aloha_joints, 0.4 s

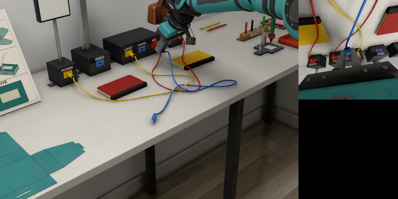R joints 16 13 94 22 43 -38, 881 -170 86, 56 11 -82, -18 98 0, 17. Camera -158 626 600, 72 -51 -48, -59 -80 -3
[0.272, 0.231, 1.634, 0.383, 0.753, -0.667, 0.15]

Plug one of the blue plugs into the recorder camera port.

[0.260, 0.298, 1.594, 0.303, 0.682, -0.510, 0.08]
